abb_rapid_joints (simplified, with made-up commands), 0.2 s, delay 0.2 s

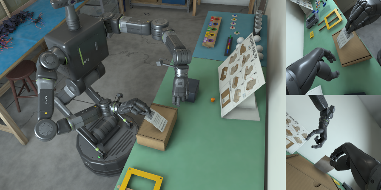R joints 51 47 -82 119 -56 -58 100, 524 -98 941, 89 20 -41, 38 19 91, 0, tips 14 42 124, 23 53 125, 6 52 126, -10 43 56, -22 42 51. L joints 95 15 -86 57 98 -72 -24, 603 43 954, -9 20 -97, -42 88 22, 36, tips 15 -21 124, 23 -72 125, 6 -72 125, -10 -40 67, -22 -39 60. Torso joints 260. Base. Camera 1013 -687 1825, -46 54 -70, 81 58 -9
T_ROB_R: MoveAbsJ [50.6,47.0,-81.5,118.9,-55.9,-58.5,100.3], v10, fine, tool0;
T_ROB_R: g_MoveTo 0.0;
T_ROB_R: Set_thumb [14.2,41.5,123.8];
T_ROB_R: Set_index [23.1,52.9,124.9];
T_ROB_R: Set_middle [6.0,51.8,125.7];
T_ROB_R: Set_ring [-10.0,43.0,55.6];
T_ROB_R: Set_little [-21.9,42.2,51.0];
T_ROB_L: MoveAbsJ [94.9,15.2,-85.5,57.1,97.6,-72.1,-23.7], v10, fine, tool0;
T_ROB_L: g_MoveTo 35.8;
T_ROB_L: Set_thumb [15.0,-21.2,124.4];
T_ROB_L: Set_index [23.4,-72.0,125.4];
T_ROB_L: Set_middle [6.0,-72.1,125.0];
T_ROB_L: Set_ring [-9.9,-40.2,66.5];
T_ROB_L: Set_little [-21.6,-39.2,59.7];
Set_torso [260.3];
Set_base [0.0,0.0,0.0];

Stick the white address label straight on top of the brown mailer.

T_ROB_R: MoveAbsJ [50.4,47.6,-84.0,119.0,-51.7,-58.5,99.0], v80, fine, tool0;
T_ROB_R: Set_thumb [13.5,51.6,120.3];
T_ROB_R: Set_index [21.7,46.5,121.9];
T_ROB_R: Set_middle [5.2,43.6,121.0];
T_ROB_R: Set_ring [-10.3,42.4,55.8];
T_ROB_R: Set_little [-21.4,41.8,51.3];
T_ROB_L: MoveAbsJ [93.8,13.8,-86.3,60.4,95.6,-70.0,-18.9], v100, fine, tool0;
T_ROB_L: g_MoveTo 35.9;
T_ROB_L: Set_thumb [15.1,-21.0,124.4];
T_ROB_L: Set_index [23.9,-72.4,125.5];
T_ROB_L: Set_middle [6.0,-72.8,125.1];
T_ROB_L: Set_ring [-10.8,-40.2,66.0];
T_ROB_L: Set_little [-21.2,-39.2,59.4];
